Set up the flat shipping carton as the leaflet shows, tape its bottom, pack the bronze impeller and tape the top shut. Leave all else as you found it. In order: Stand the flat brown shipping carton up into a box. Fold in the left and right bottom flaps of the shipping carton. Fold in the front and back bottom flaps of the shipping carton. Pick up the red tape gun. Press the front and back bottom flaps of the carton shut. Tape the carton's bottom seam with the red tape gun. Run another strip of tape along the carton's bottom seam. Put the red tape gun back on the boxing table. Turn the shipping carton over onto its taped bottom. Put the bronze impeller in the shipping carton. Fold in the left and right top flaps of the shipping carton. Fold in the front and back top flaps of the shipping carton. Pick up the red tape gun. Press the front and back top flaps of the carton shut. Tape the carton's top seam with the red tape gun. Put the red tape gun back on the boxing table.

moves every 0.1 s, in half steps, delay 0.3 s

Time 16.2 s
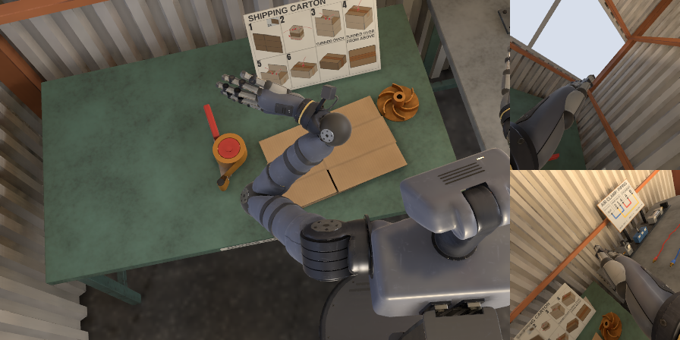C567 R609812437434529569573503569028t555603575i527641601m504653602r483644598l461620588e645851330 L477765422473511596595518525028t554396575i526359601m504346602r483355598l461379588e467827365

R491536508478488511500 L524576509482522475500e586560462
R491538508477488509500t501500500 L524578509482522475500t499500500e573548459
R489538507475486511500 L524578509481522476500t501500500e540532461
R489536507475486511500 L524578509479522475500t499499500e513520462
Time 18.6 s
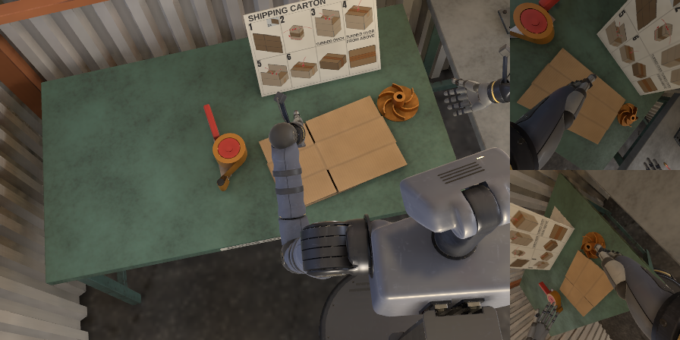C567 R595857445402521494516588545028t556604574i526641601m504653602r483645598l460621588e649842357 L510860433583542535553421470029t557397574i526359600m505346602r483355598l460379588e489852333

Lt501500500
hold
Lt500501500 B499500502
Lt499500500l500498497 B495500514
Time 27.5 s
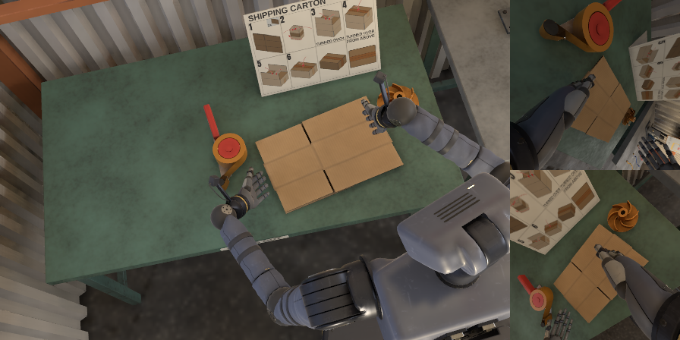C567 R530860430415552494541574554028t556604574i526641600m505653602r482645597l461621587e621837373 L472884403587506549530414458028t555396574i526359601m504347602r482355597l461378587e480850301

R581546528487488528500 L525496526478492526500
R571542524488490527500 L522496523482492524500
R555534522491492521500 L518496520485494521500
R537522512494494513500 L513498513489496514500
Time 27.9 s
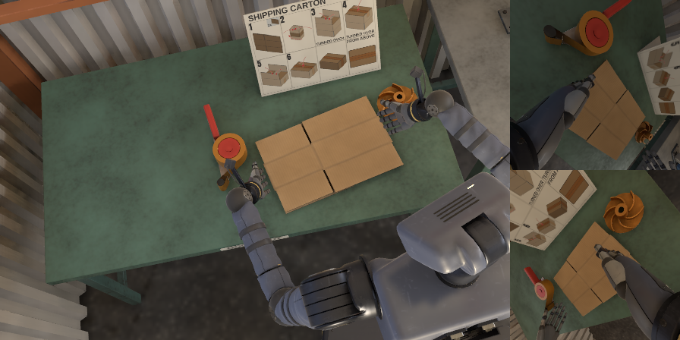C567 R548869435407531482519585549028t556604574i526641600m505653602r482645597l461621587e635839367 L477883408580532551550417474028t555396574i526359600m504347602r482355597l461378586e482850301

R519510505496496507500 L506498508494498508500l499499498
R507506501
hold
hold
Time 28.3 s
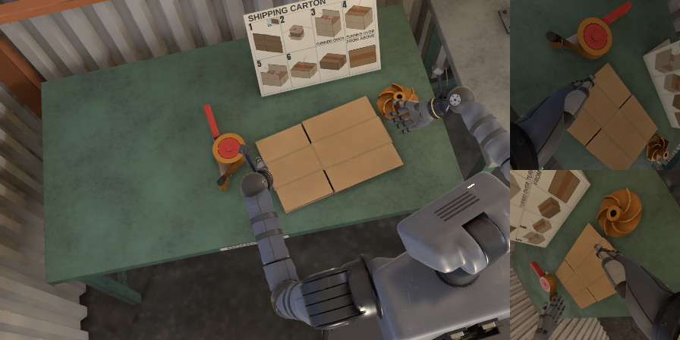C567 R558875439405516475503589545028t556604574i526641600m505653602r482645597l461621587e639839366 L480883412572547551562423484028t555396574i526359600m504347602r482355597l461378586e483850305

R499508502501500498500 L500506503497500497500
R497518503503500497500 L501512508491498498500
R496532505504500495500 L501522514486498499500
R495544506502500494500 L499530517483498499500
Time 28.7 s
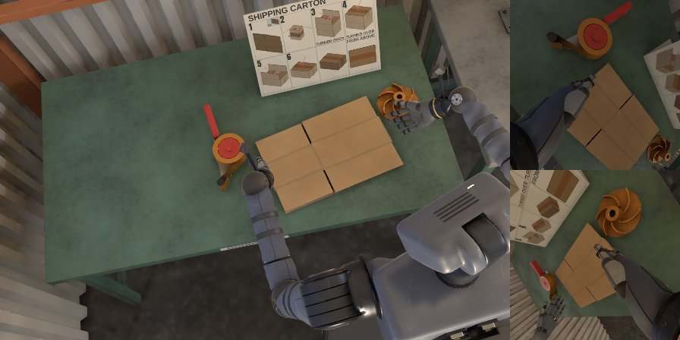C567 R559875439405516475503590544028t556604574i526641600m505653602r482645597l461621587e638839366 L480883412572548551562423484028t555396574i526359600m504347602r482355597l460379587e483850306

R495546506501500496500 L499534517484498497500
R495540503503500497500 L500532513488498498500
R497534500 L502528504
R497526497 L503522500497500500500
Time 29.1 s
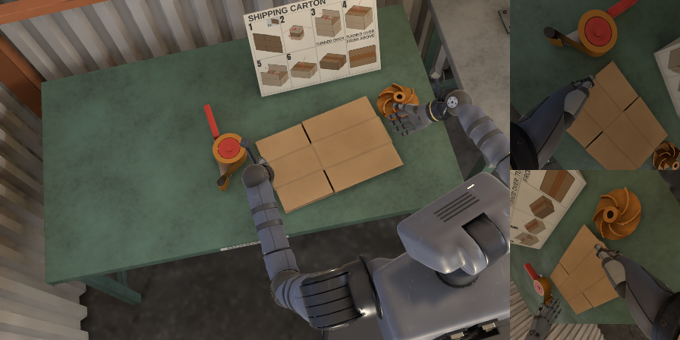C567 R558883440405519475506589546028t556604574i526641600m505653602r482645597l461621587e636839367 L480889415572552547561421494028t555396574i526359600m504347602r482355597l460379587e483849312

R498516499 L503518500
R498510499 L502510501
hold
hold
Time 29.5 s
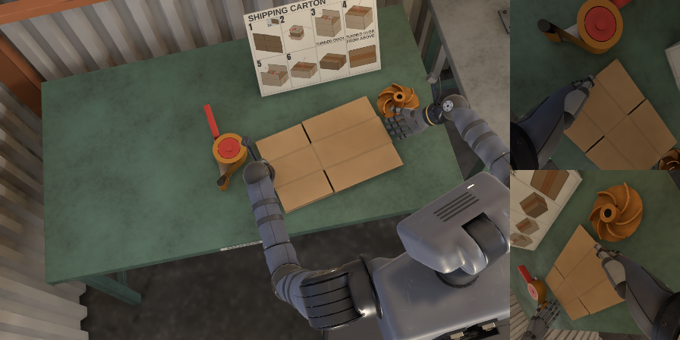C567 R557890440405520475506588547028t556604574i526641600m505653602r482645597l461621587e632840367 L480894416572553545560420497028t555396574i526359600m504347602r482355597l460379587e483848315

Lm500500499
hold
L500504500
R497500500 L504504501
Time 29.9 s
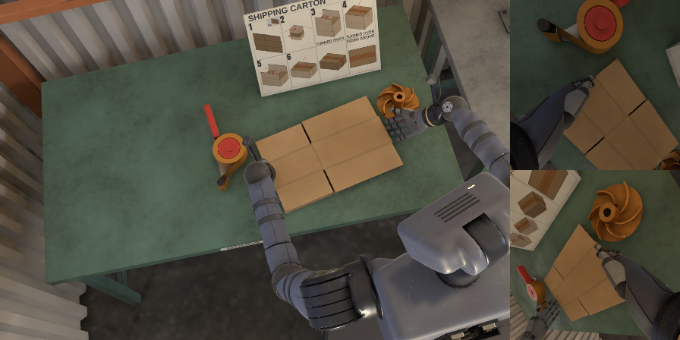C567 R557891440405521475507588547028t556604574i526641600m505653602r482645597l461621587e631840367 L481895416571554545561421497028t555396574i526359600m504347602r482355597l460379587e484848316

R494500498 L506502502
R490500497 L509502502502502494500
R490500497 L507498501505504491500
R491498498 L498496496507506482500l500498497
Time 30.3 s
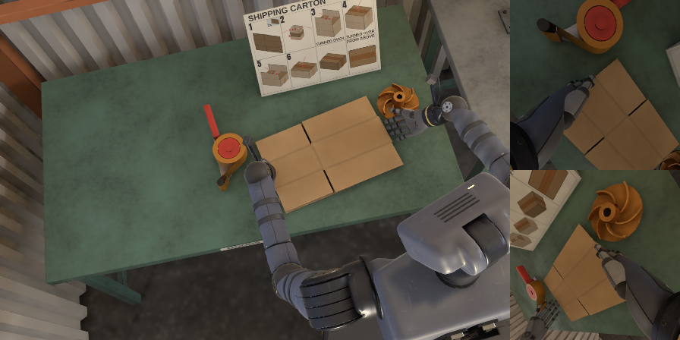C567 R557890440405521475507588547028t556604574i526641600m505653602r483645597l461621587e631840367 L481895416571554545561421498029t555396574i526359600m504346601r482355597l460379587e484848316

L486492491510508472500m500501502
Rm500500501 L480492486512510466500m500501502
R497500500 L477492487514512465500
R497496500m500499502 L477494487514512465500m499503504
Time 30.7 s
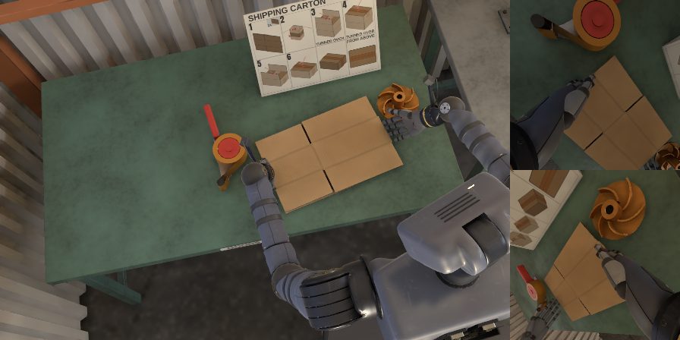C567 R555890439405521475507588547028t556604574i526641600m505654601r483645597l461621587e631840367 L481893416576547544555417493029t555396574i526359600m505345600r482355597l460379587e483848316

R496492502 L476496488514512465500
R494488501m500497503 L478500489514512465500
R493482499 L480500489514510465500m499501502
R490478497500500500500m500496504l499502497e512498502 L486502491513508469500m498501501
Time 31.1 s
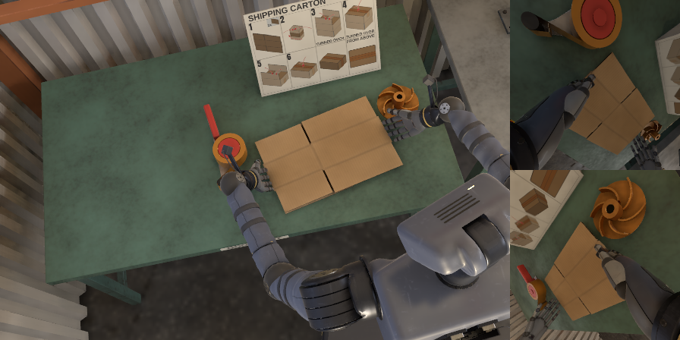C567 R555890439405521475507588547029t556604574i526641600m504655600r482645597l461621587e631840367 L476890413588525541535408483029t555396574i526359600m505345600r482355597l460379587e479846316

R485474496r500499501 L491504492510508475500
R485470496500500500500 L495504496507508479500m498502502
R482470493r500498503 L501502498505506481500m498503503
R482476493 L506502499504504485500m498501501
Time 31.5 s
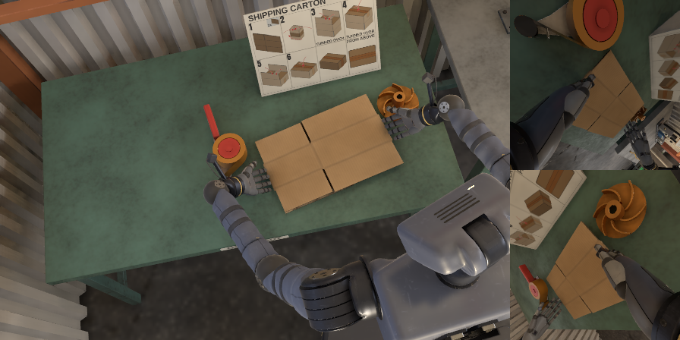C567 R554886439406522476508588547029t556604574i526641600m504656599r482646596l461621587e633840367 L471888411593505537515405474029t555396574i526359600m505346602r482355597l460379587e474843321

R485482496r500496505 L508502499505504488500m498501500
R488488495 Lm498501500
Rm500494508r500495506 Lm498501500
Rm500493509r500495506 Lm498501500
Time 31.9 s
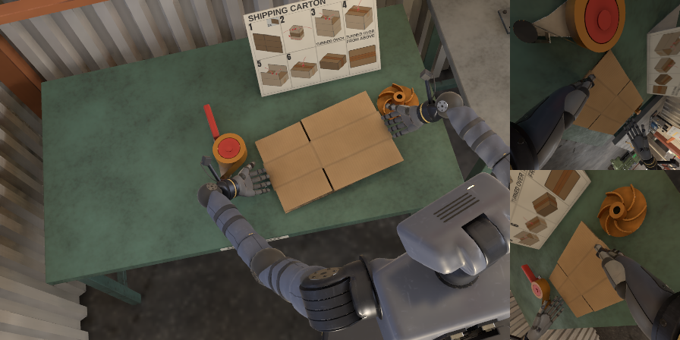C567 R552880438406525477511587548030t556604574i526641600m504657597r482648594l460621587e635839367 L469888410594498535508405471028t555396574i526359600m505347603r482355597l460379587e471840324

Rm500492510r500494506 Lm498501499
Rm500490511r500494507 Lm498500498
R493500496495496509500m501490511r500495506 L510502500503502490500m498500498
R497498497493494515500m501490511r500494506 Lm498498496
R503498500491490524500m501489512 L510504500502504488500m498498495
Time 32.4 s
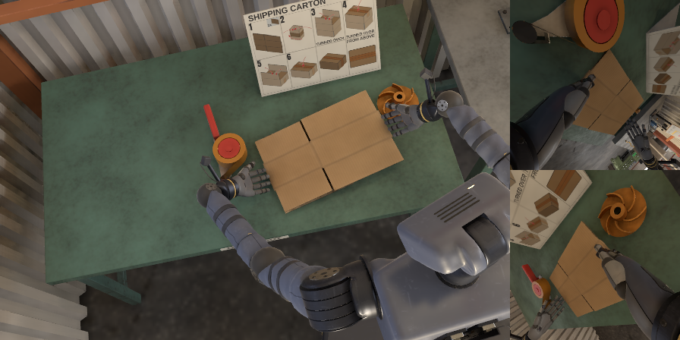C567 R552879438406525477511587548030t556604574i526641600m504657598r482647595l460621587e635839367 L469888410594497534508405471029t555396574i526359600m504346602r482355597l460379587e471840325

R507496501489486530500 L508504499502504488500m498498495
R509496502486486533500m500488512r500495505 L508506499502504488500m498497493
R506496502486486533500 L507506501503504487500
R503498503487484531500m500488512 L508508499i500500499m498496492
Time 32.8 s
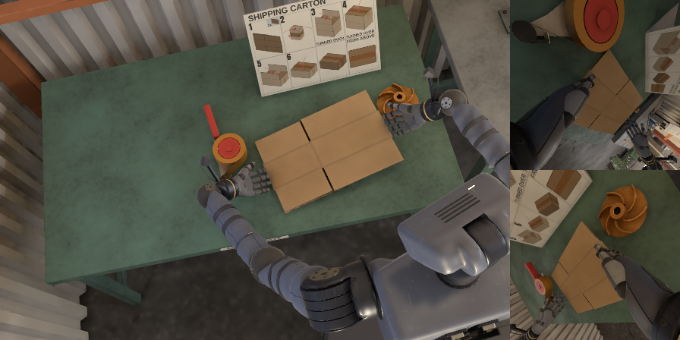C567 R554879439405519474505588547029t556604574i526641600m504655600r482645597l460621587e635839368 L469888410594496534506405470029t555396574i526359600m504345601r482355597l460378587e471839326

R505500504489484530500 L508508499m499501498
R505500504489486530500m500489512r500499502 L508508499502504488500m499499498
R503498503487486528500 L507508498503504487500i501496495m499499499
R498498499490488525500 Lm498498500
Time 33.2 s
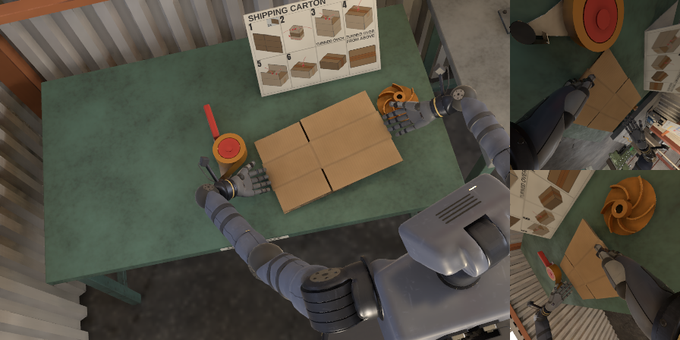C567 R559878440406501465486590540028t556604574i526641600m505654601r482642600l460621587e631837372 L468887410594493533504405469030t555396574i526359600m504344596r482355597l460378587e470838327

R495496496492490522500m499490511 L508508499503502490500m498499501
Rr501500501 Lm499499501
Rm499489511r501500500 Li500497496m499499501
Rm499487513r501501498
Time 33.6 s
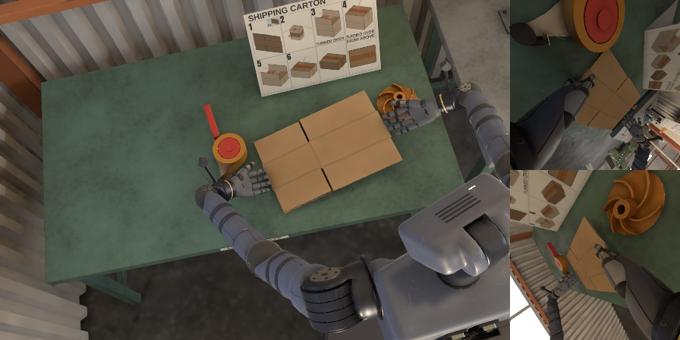C567 R563878442410486459471589534029t556604574i526641600m505655601r482642601l460621587e625831380 L468887410594491532502405469029t555396574i527360601m504345596r482355597l460378587e469836329

Rr500501498 Lm499499500
Rm499488511r500502498 Lm499499500
R482502490493496505500m500488511r499502498 L516506503499502494500m499500500
R481506492493498499500m500487512 L520508504498500499500
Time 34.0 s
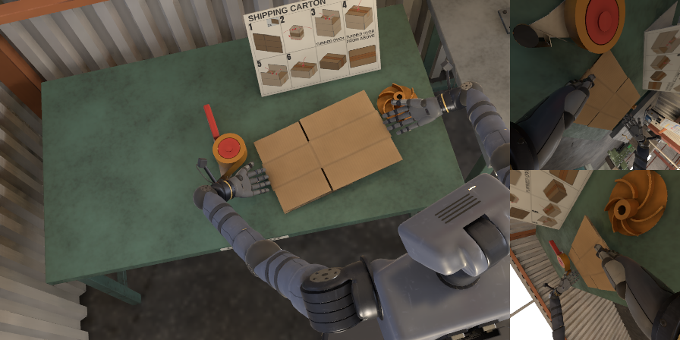C567 R564878442411483458468589533029t556604574i526641600m505655601r483642601l460621587e623829382 L467888410594491533502405469029t555396574i527359601m504345599r482355597l460378587e468836329

R479514493495502491500 L525508505496498507500m500500501l500499498
R478520495493506484500m500487512 L527506504493496515500
R478522498495508481500 L529506506490494518500m499500500l499498497
R480520499497508482500 L528508507490492518500l499498497
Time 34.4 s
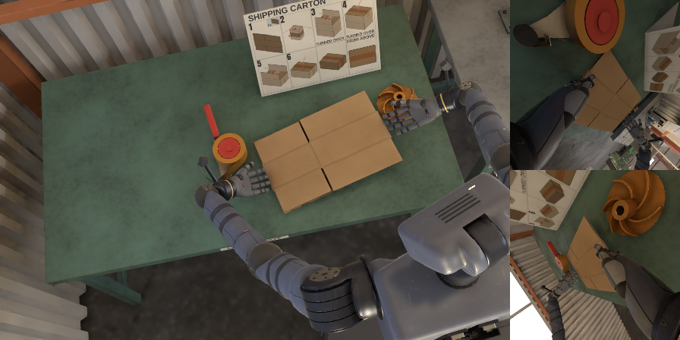C567 R563879443410486459471590532028t556604574i526642600m504653602r482644598l460622587e623829382 L468888410594495534505405470029t555396574i526359601m504346600r482355597l460378586e470838327

R483518496500506482500 L524510509492492519500
R483514496503506484500m500494505 L522510508491492521500
R484514494504506485500 L522510508489492522500m497500500
R484512494506506487500m500497503 L522510508489492522500m497500500
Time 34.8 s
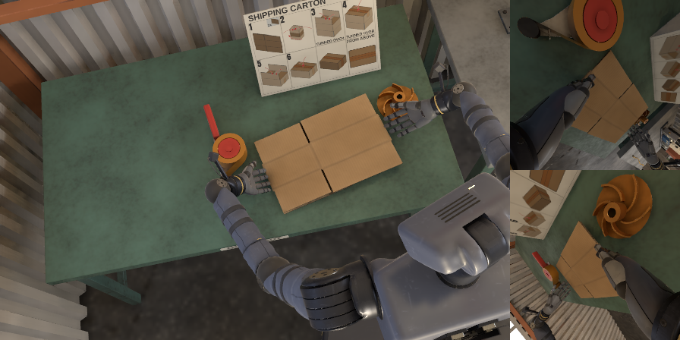C567 R560884443406501465489594532025t556604574i526642600m504646608r482645598l460622587e626833378 L472889412591513539523405477029t555396574i526359601m506346601r482355597l460379587e475844319

R487512494506506487500m500498502 L521512509491492521500
R488510495505506488500m500499501 L519512508491492521500m497500501
R490508497503504490500m500502499 L518512510491492521500
R491508498503504490500m500508493 L518514510492492519500m497499499
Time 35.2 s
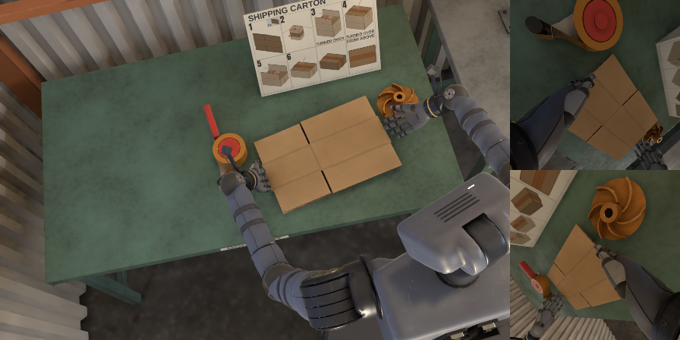C567 R557888443406514470503593536024t556604574i526642600m504644610r482645598l460622587e628836374 L476891414585532542541410486028t555396574i526359601m505347602r482355597l460379588e479847315

R491508498503504490500m500509491e508498499 L518514510492494519500
R491508498505504491500i500501499m500507493 L516514508490494518500m498499498
R494504501504502493500 L512512507493494512500
R496504499502502494500 L509508505495496509500
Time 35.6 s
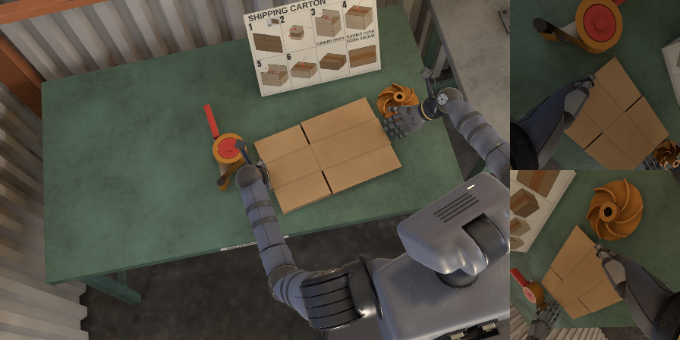C567 R555890442406523474512592538025t556604574i526642599m504647609r482645598l460622587e629837373 L479894416575548545556418494028t555396574i526359601m504347603r482355597l460379588e482848315

Ri500501498 L504506501m498499499
Rm500501498
Rm500503496
Ri500500499m499502498 Lm499499499
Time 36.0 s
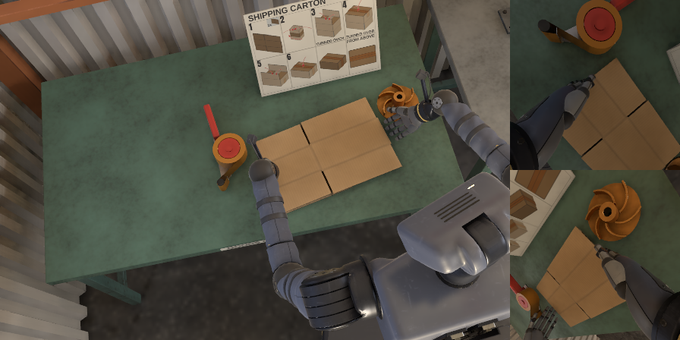C567 R554891442407529476518590540028t556604574i526642599m505653603r482645598l460622587e630836373 L482896417568558545566424500028t555396574i526359600m504347602r482355597l460379587e484848316

R500502500m499501498
R498502499i500501499m499502497l500502497 L504502498500502497500
R496502499499498502500i501504495 L507504498500506497500
R493500496497498503500m499501498 L513504497498510499500m499500500
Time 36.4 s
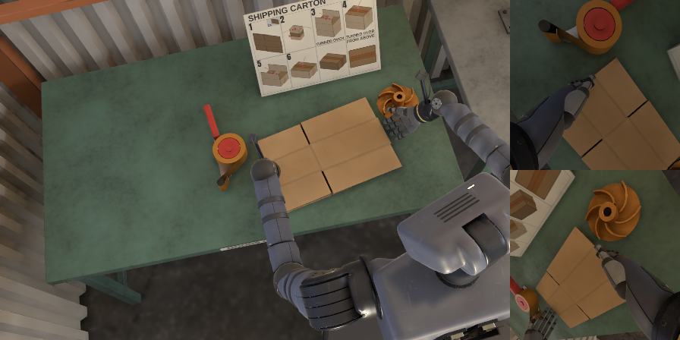C567 R554891442407530477519590540027t556604574i526640601m505653603r482645598l460622587e630837372 L482896417567559545566425500028t555396574i526359600m504346602r482355597l460379587e485848316

R491496495496498507500 L514504499500512500500r500501501
R494486498495496509500m499500500 L513502500501510498500m499501501
R500476500495496512500i500503496m499501499 L510502500m500503503r500501502
R502472501495496512500m499501499 L507500501502502491500
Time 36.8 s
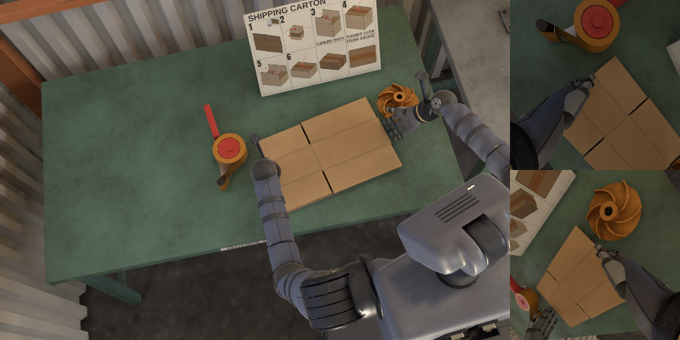C567 R553891441407530476518590540028t556604574i526641601m505654600r482645598l461622587e630836373 L483896417569560542566425497029t555396574i526359600m504345600r483355597l460379587e484848317

R501474498495496512500m500499501 L503498500503502487500m500504505
R497478500497496510500m500499501r501498502 L493492496506502477500m500504505r500501502
R496486499m500498502r501497503 L484488494512504466500r499502503
R496488499m500497504r501497504 L478486492515504460500m500506507r499503503
